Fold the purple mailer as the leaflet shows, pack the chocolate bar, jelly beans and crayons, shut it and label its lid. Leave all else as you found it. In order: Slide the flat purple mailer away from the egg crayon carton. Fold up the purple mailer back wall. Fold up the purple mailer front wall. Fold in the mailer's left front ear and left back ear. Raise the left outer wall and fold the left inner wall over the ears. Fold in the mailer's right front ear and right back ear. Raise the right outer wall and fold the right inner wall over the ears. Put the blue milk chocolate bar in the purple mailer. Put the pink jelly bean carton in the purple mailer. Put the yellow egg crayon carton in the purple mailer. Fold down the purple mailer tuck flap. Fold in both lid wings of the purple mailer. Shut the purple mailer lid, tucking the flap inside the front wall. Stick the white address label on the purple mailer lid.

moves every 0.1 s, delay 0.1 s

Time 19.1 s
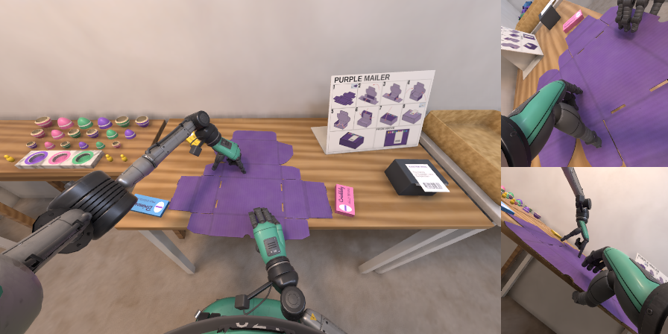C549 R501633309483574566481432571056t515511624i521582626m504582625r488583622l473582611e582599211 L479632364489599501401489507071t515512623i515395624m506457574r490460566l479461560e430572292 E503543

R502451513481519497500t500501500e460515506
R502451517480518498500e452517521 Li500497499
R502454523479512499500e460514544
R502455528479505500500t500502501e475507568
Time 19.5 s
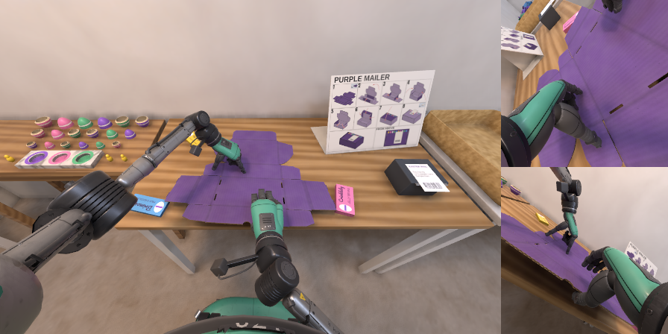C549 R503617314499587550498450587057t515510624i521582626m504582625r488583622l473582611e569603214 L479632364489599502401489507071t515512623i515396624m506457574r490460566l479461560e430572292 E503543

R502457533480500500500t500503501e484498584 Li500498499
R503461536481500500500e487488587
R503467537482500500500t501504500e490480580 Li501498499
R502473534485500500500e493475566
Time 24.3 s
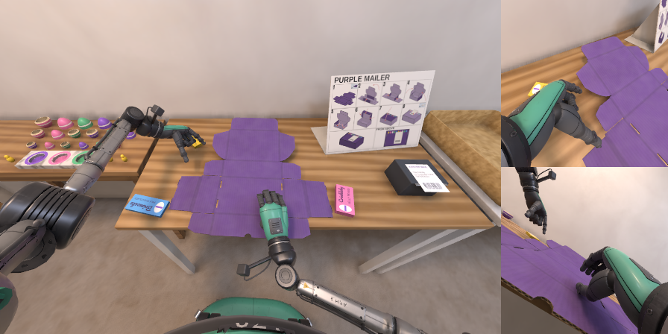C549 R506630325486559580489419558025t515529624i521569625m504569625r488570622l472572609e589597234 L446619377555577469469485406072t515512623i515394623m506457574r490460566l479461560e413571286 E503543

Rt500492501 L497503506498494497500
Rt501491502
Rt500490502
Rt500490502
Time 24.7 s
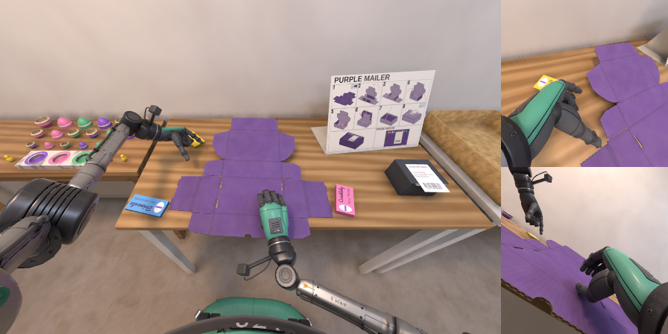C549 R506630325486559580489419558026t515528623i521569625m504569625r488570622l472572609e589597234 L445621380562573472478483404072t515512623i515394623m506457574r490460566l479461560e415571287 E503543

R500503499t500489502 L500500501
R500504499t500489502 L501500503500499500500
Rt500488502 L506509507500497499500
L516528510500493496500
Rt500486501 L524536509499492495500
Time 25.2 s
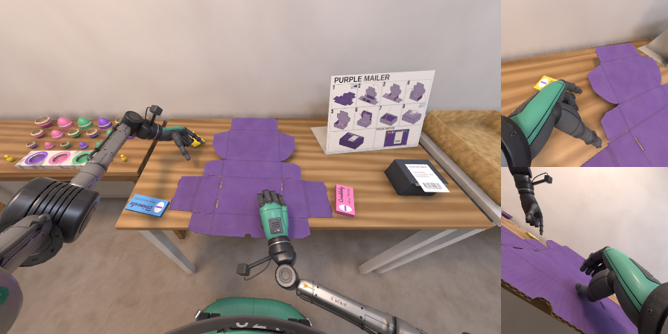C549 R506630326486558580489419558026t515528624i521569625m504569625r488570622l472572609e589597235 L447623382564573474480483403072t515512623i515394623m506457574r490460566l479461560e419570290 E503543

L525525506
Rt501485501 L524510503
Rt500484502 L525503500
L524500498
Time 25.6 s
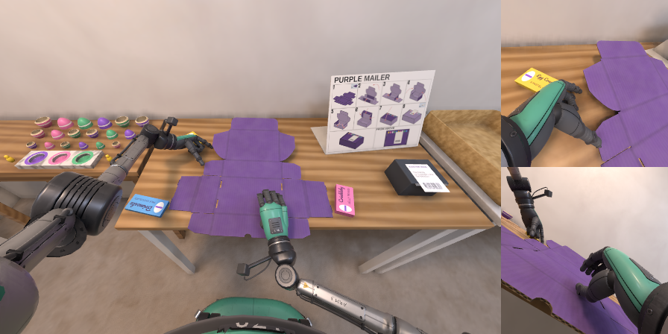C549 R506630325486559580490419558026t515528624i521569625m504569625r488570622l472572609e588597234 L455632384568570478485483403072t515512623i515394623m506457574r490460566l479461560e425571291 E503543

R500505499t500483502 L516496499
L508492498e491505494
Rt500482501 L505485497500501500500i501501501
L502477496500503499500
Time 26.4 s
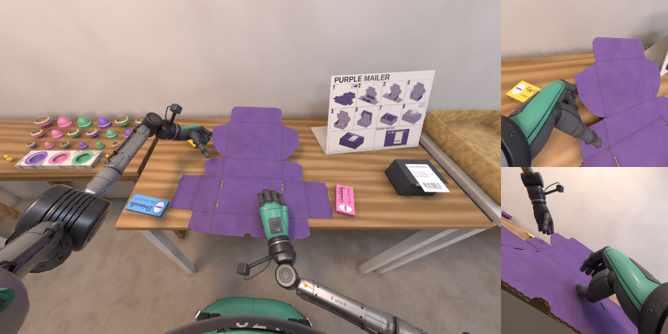C549 R506630326486558580490419557027t515527624i521569625m504569625r488570622l472572609e589597234 L462615381568569475479485403071t515512623i515395624m506457574r490460566l479461560e416574285 E503543

Rt501479501 L497469466500519498500i501501500
L498475463501524500500
L499483461503527502500
Rt502478501 L500491462505529505500i502500500
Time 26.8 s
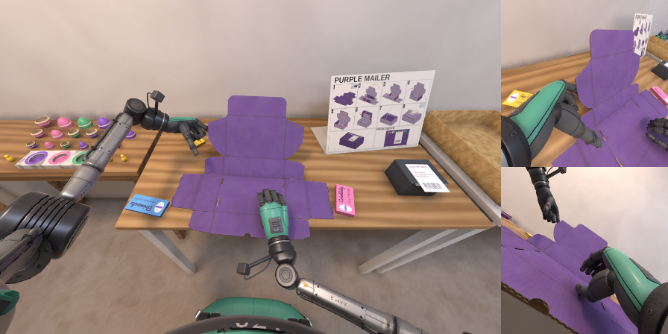C549 R506630326487558580490419557028t515526624i521569625m504569625r488570622l472572609e589597234 L460603366559568458453487413071t515512623i515395623m506457574r490460566l479461560e410573283 E503543

L501499463508530509500
Rt502478501 L503505466512530511500
Rt502478501 L505510470515528512500i503502501e490500493
Rt502477501 L507514473518525512500i503503501
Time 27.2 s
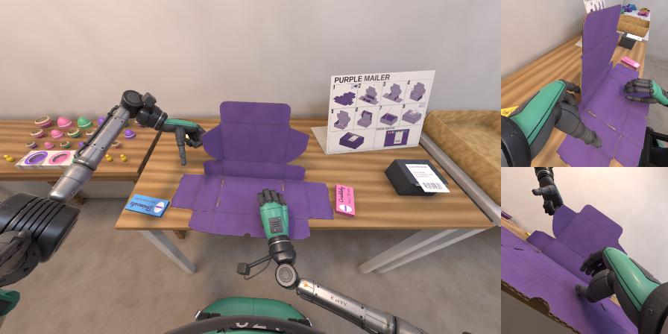C549 R506630326487558580490419557028t515526624i521569625m504569625r488570622l472572609e589597234 L459602353535579449426489433072t515512623i515394623m506457574r490460566l479461560e408573281 E503543

L508517475520524512500i502505502
L507521474521522512500i501506502
Rt502476501 L506526471521520510500i501506502
L504525474516516507500i501505501
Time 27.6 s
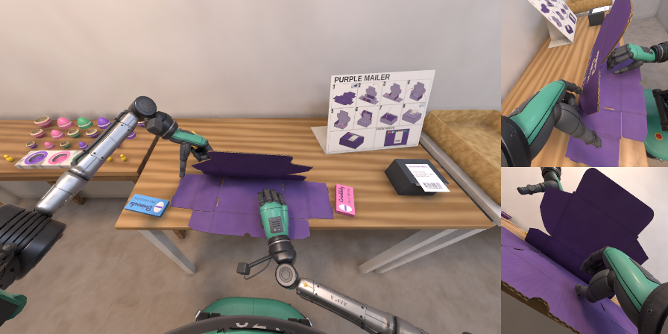C549 R506629326486558580490419557028t515526624i521569625m504569625r488570622l472572609e589597234 L461609342505595468410490459069t515512623i516399625m506457574r490460566l479461560e402575275 E503543

L502515486508508504500i500503501
hold
Rt501475501 L500504499499501501500i502503501
Rm500502501 L498498506496498500500
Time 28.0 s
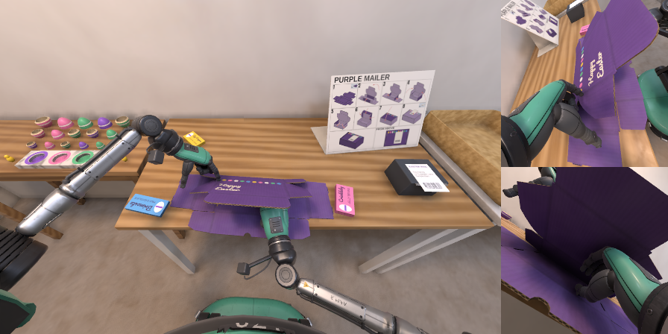C549 R506629326487558580490418557028t515526624i521569625m504568625r488570622l472572609e589597235 L462615337496599484405491470067t515512623i515402626m506457574r490460566l479461560e398576269 E503543

Rm500503501 L494485519491491498500
L491476531488483495500
Rt502475500m500500499 L490476533489478494500
L488483530492476494500i500499500
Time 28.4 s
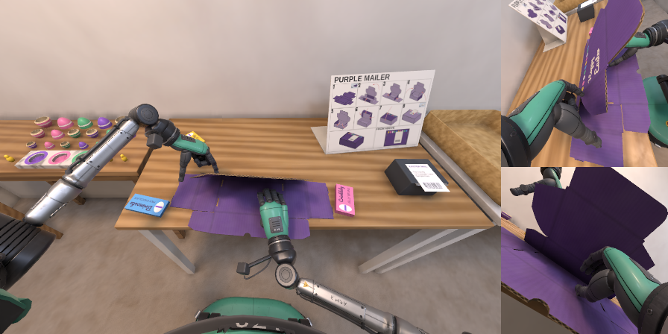C549 R506629326486558580490419557030t515525625i521569625m504570626r488570622l472572609e589597235 L460610343502597474409491460067t515512623i516404626m506457574r490460566l479461560e401575274 E503543

Rm500499500 L484489530497476496500
L479494531502476499500
L472499531508478503500i499495499
R499502495498499499500 L468508520513483507500i499493498
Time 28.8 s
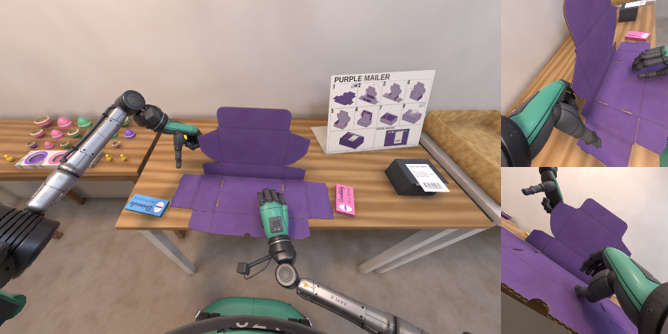C549 R506629326486558580490419557030t515525624i521569625m504569625r488570622l472572609e589597235 L454604355517594472427493432067t515512623i516402626m506457574r490460566l479461560e401573276 E503543

R499491491498498499500 L466520497517492513500i499493498
R498484483496495499500t501478500 L474524475516504515500
R495487474493493498500t500485500 L488517464510518511500
R493493468491491497500t499495500 L502510462504527508500
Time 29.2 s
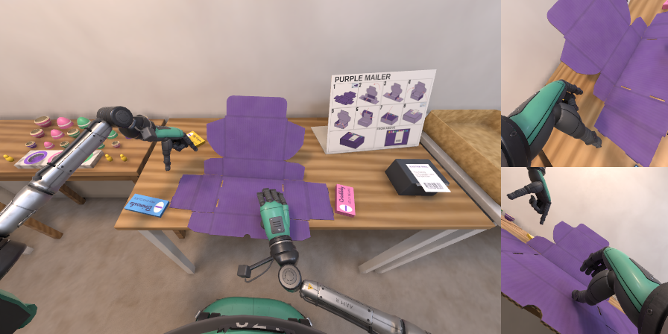C549 R506625321484562577486421560049t517505625i521569625m504569625r488570622l472572609e594594231 L441612354503600495434498425071t515512623i515395624m506457574r490460566l479461560e390572261 E503543

R492497468491490497500t499514500 L511510465500530506500
R493499469490490497500t499520500e516488495 L523511472499530505500
R492499469490491497500t499518499e515489497 L540513484499528504500
R493504471491491497500t500510499 L554513493499526503500
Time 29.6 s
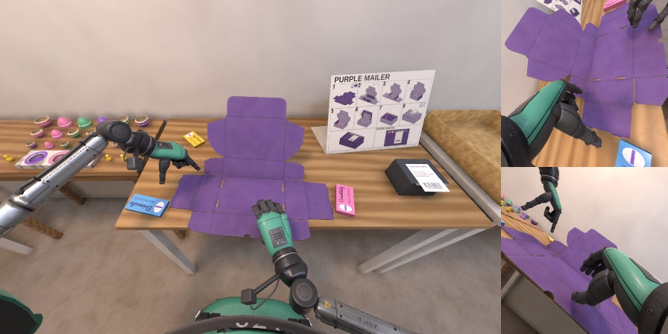C549 R503624309478571567476429567040t515514625i521569625m504569625r488570622l472572609e598591229 L444616342494600497412494453071t515512623i515394624m506457574r490460566l479461560e389572260 E503543

R494513476492493498500 L560513498499525502500
R496522483494495499500t500502500 L560513499499525502500
R498529492 L560513499499525502500
R499527498 L549510499500520502500
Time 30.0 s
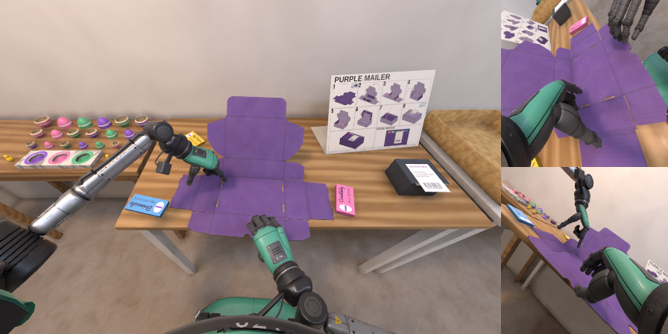C549 R500630298474579556466438571030t515524624i521569625m504569625r488570622l472572609e601589227 L470622340489599500401489493071t515512623i515394624m506457574r490460566l479461560e407579275 E503543

R500515500 L526505500500510501500
L507502499500503500500
hold
hold
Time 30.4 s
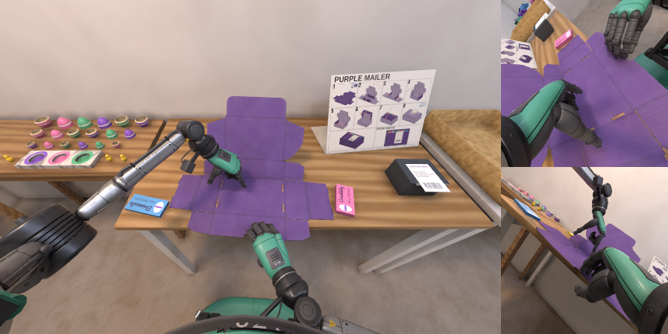C549 R500636298474579556466438571030t515524624i521569625m504569625r488570622l472572609e600590226 L480624340487599501401487507071t515512623i515394624m506457574r490460566l479461560e412579279 E503543

hold
R502499513504506501500t500498500i500502500m500502500r500502500l500502500 L500513500500501500500
R504499525508512503500t500492500i500508500m500508500r500508500l500507500 L501526499500502500500
R503499526509512503500t500487500i500513500m500513500r500512500l501510500e482513504 L501529498500502500500
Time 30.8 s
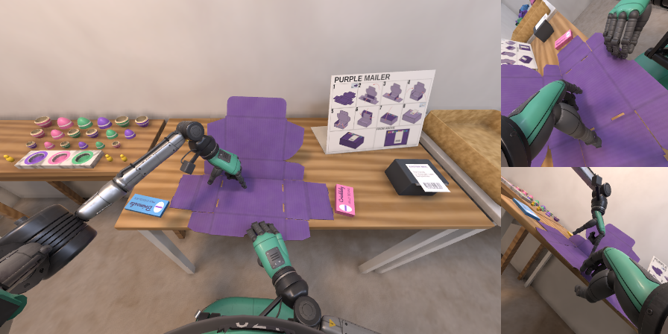C549 R500636301476576560471436571032t515523624i521570625m504570626r488571622l472573609e596593226 L480627340488599501401488508071t515512623i515394624m506457574r490460566l479461560e413581278 E503543

R502497519506509502500r500511500e487508505 L501520498500502500500
R502486511500506500500r500506500l500505500 L500510499
R503475506493504498500l499503500
R504470508488504497500 L500509499
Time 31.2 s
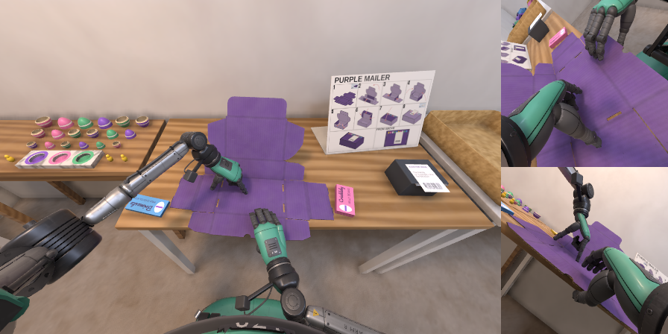C548 R502632309482573566480432571057t515510624i521582625m504582626r488583622l473583609e594595228 L481633340490599502401490510072t515512623i514394623m506457574r490460566l479461560e414582278 E503543

R504470514486507497500t499502500
R504473521484511497500t499505500l500501500e484508520 Li502502501
R503477525482513497500
R501483529481515498500t500507500 Li503503501
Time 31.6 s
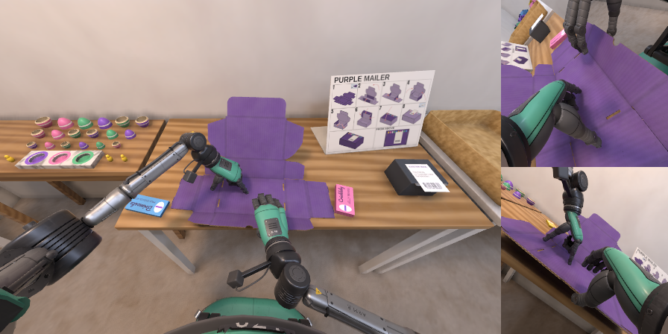C549 R504623314491584553486446583060t515507624i521582625m504582626r488583622l472584609e591596232 L481633340491600502401491510072t515512623i514393623m506457574r490460566l479461560e414582277 E503543

R500488532481515499500t500508500 Li503504502
R501495533483511499500t501509500
R501501534486506500500t502511500 Li503505502
R502508533488502500500t503511500 Li504505502
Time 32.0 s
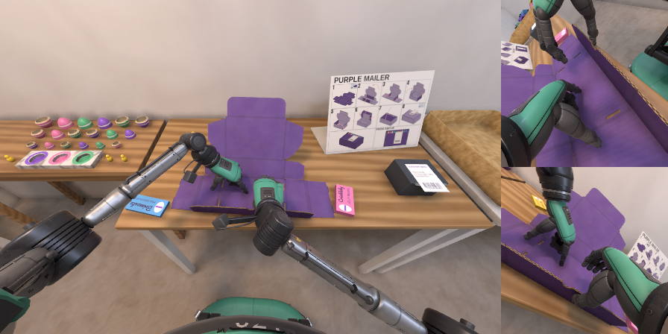C549 R505618325501595530502470595061t513506624i521582625m504582626r488583622l472585609e576601243 L481633341491600502401491509073t515512623i514392623m506457574r490460566l479461560e414582277 E503543

R503513530490501501500t504512500 Li504506502
R502511519494501500500 Li504506503
R501506509498501500500t505511499
hold
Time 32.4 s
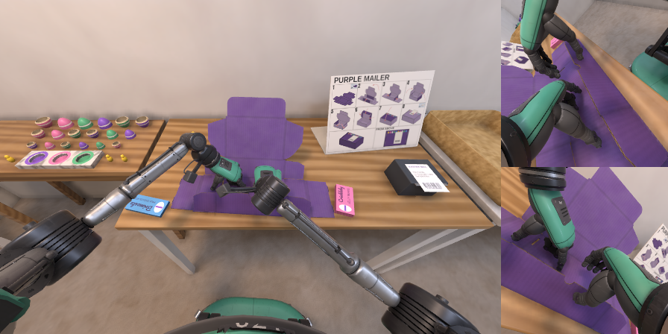C549 R505622334501599516503484599057t513510624i521582625m504582626r488583622l472585609e570600251 L481633341491600502401491509072t515512623i514393623m506457574r490460566l479461560e414582277 E503543

R501501500 Li504507503
R500496489505499500500t503507500
R498493476508498500500e515502484
R497498468508495500500t502504500 Li504507503
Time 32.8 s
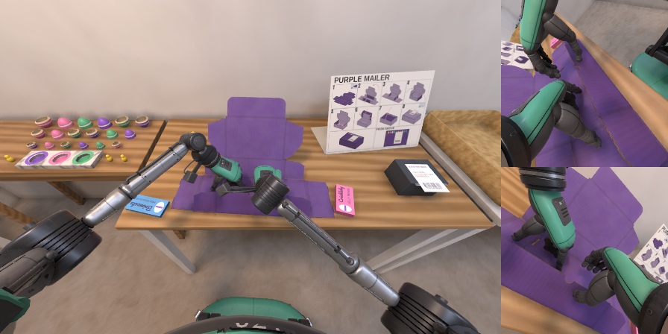C549 R505621333501598518503482598052t516515624i521582625m504582626r488583622l472585609e571600250 L481633341491600502401491509072t515512623i515393623m506457574r490460566l479461560e414582277 E503543

R496506467507493500500t502501500 Li504507503
R498513467505494500500t501499500
R500516469504496500500t500497500
R501511480t498495500 Li504508503
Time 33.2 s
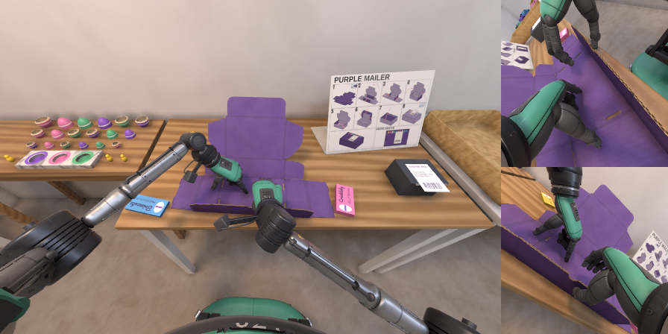C549 R504622318498596528495472596050t518518624i521582625m504582626r488583622l472585609e581600238 L481633341491600502401491509072t515512623i515394623m506457574r490460566l479461560e414582277 E503543

Rt498495500
Rt498496500 Li505508503
hold
hold
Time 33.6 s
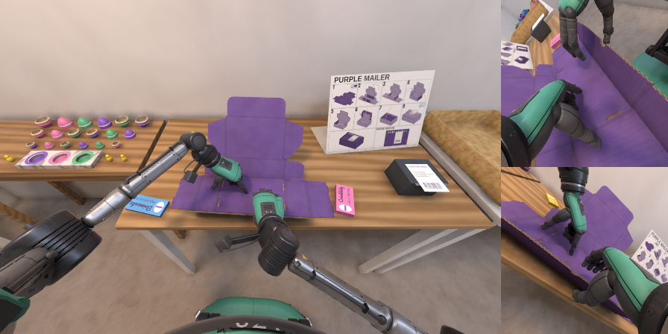C549 R504624315498596529494471595055t516513624i521582625m504582626r488583622l472585609e581600236 L481633341491600502401491509072t515512623i515394623m506457574r490460566l479461560e414582277 E503543

Li504508503
R500501501
hold
R500501501 Li504508503
hold
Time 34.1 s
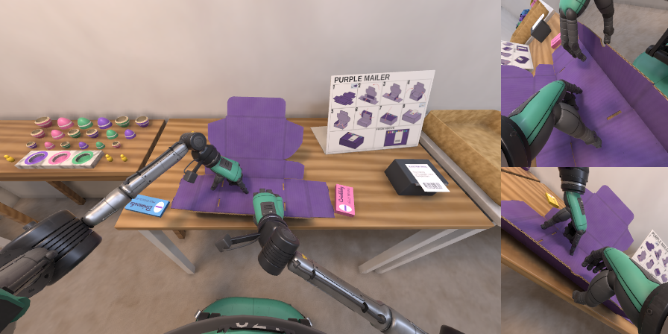C549 R504625315498596529494471595055t515512624i521582625m504582626r488583622l472585609e581600236 L481633341491600502401491509072t515512623i515394624m506457574r490460566l479461560e414582277 E503543

hold
R501501499503500500500t500505500i500495500m500495500r500495500l500495500 Li504508503
R503502497505499500500
R504503496506498500500t500505500i500495500m500495500r500495500l500495500
R503503497506498500500t499504500i500495500m500495500r500495500l500495500
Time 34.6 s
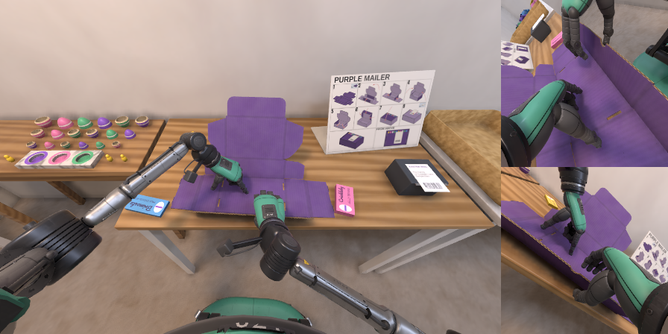C549 R505625314498594535492465594046t516516624i521578625m504578626r488578622l472580609e584599234 L481633341491600502401491509072t515512623i515394624m506457574r490460566l479461560e414582277 E503543

R502502498t499504500i500495500m500495500r500495500l500495500
Ri500495500m500494500r500494500l500495500 Li503508503
Rt500503500i500495500m500494500r500494500l500495500
Rt500503500i500495500m500494500r500494500l500495500
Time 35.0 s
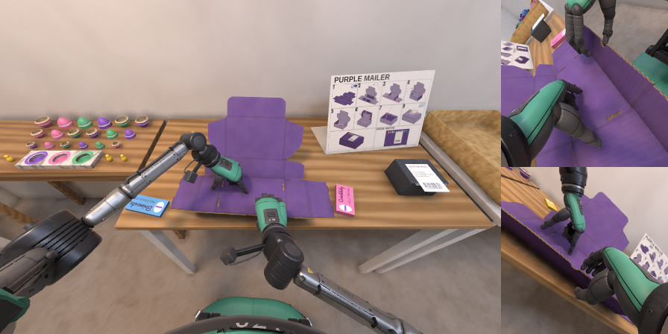C549 R505626314497593538492462592036t515520624i521571625m504571626r488571622l472574609e585599233 L481633341491600502401491509071t515512623i515394624m506457574r490460566l479461560e414582277 E503543

Rt500504500i500495500m500494500r500494500l500495500
Rt500504500i500495500m500494500r500494500l500495500
Rt500504500i500495500m500494500r500494500l500495500
Rt500504500i500495500m500494500r500494500l500495500
